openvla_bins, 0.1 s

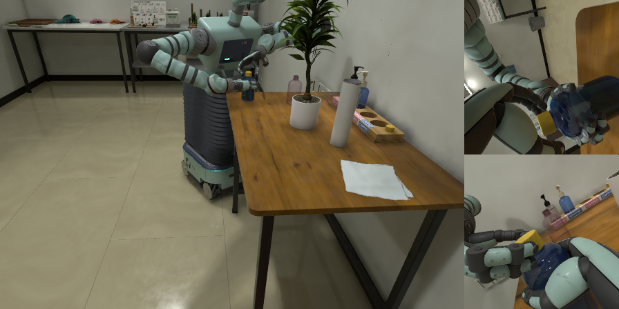R 82 -327 1345, 41 -25 88, 91 23 -35, 33, tips 15 17 102, 20 63 103, 5 63 105. L 77 -363 1305, 4 88 -47, 100 -1 6, 49, tips 13 -9 104, 20 -70 105, 6 -70 105. Base. Camera 1180, 2 -87 -49

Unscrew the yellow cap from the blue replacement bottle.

128 128 128 128 128 128 57 128 128 128 128 128 128 128 128 128 128 128 128 128 128 128 153 128 128 128 128 128 128 128 128 128 128 128 128
